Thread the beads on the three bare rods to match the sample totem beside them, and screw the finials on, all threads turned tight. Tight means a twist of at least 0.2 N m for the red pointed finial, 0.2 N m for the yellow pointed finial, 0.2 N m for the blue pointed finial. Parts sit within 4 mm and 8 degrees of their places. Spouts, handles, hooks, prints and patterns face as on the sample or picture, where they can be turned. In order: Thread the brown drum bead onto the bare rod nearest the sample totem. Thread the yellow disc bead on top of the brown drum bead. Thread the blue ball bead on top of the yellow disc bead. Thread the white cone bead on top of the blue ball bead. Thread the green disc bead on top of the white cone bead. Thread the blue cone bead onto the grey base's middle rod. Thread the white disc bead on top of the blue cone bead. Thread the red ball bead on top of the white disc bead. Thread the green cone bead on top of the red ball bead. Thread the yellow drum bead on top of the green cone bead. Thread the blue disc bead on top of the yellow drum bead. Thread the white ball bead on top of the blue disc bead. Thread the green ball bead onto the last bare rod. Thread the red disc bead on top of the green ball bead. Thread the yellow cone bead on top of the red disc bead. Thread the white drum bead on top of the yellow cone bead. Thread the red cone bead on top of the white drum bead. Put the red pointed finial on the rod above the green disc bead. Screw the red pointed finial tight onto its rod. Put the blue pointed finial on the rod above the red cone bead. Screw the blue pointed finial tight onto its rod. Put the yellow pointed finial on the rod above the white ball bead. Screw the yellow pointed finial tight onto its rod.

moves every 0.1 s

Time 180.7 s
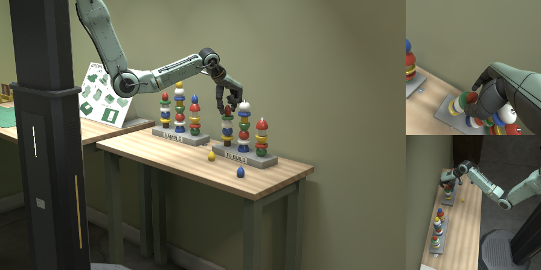C517 R530636806501600500570500571025t519525648i520587650m508553589r487548580e430598759

R500500499500467501500
R500500500500465501500
R500500500500463501500
R501500500500462501500
R500500500500460501500
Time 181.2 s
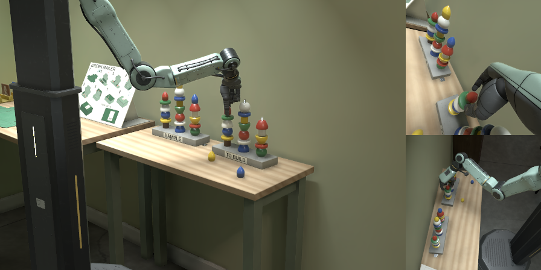C517 R530636806501600500508500600025t519525648i520587650m508553589r487548580e447591759

R500500500500458501500
R500499500500458501500
R500499500499459501500
R499499500499461501500
R499499500499464500500
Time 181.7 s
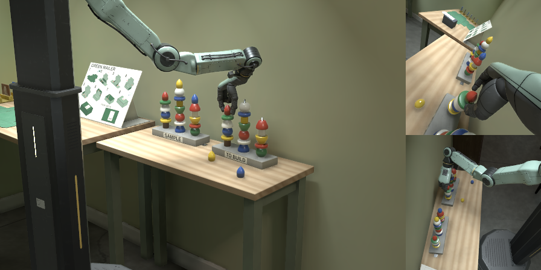C517 R530636806500600500436500577025t519525648i520587650m508553589r487548580e468575765

R499499500499470500500
R500499500500483501500
hold
hold
hold
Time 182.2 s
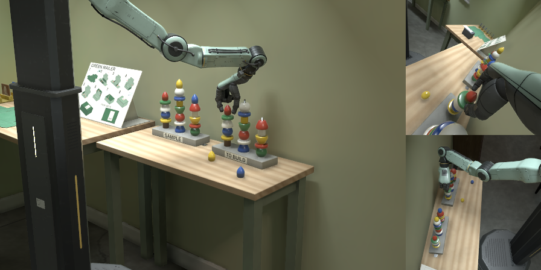C517 R530636806500600500421500562025t519525648i520587650m508553589r487548580e475566770

hold
R500500500499501499500t500502500i500498500
R500500500499502499500t500505500i500494500
R499500500500502500500t500508500i501491500
R500500500500503500500t500510500i501489500
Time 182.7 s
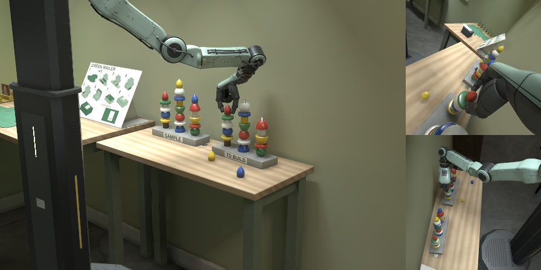C517 R530636806500600500423501564016t519531649i520580650m508553589r487548580e474567769

R500500500500503500500t500510500i501489500
R500500500500505500500t501502499i501497499r500500499
R500501500500514500500t502511497i502488496m500500497r500500497
R500501500500524500500t503521493i504479492m500500496r500500496
R500500500501532500500t503526492i504476491r500500496
